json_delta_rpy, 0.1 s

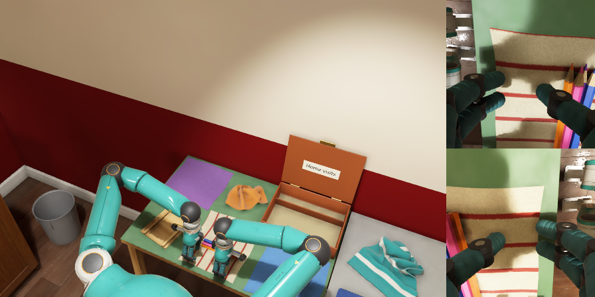R 390 -70 38, 0 0 -100, -100 0 0, 29, tips 0 -24 145, 12 23 147, -12 23 147. L 401 59 41, 1 -1 -100, 100 0 1, 30, tips 0 24 146, 12 -23 147, -12 -23 147. Base. Camera -341 -406 1336, 68 32 -66, 43 -90 0

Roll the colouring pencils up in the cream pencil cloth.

{"right": {"position": {"x": -1.1, "y": 0.2, "z": -1.5}}, "left": {"position": {"x": -0.2, "y": -0.9, "z": -1.2}}}
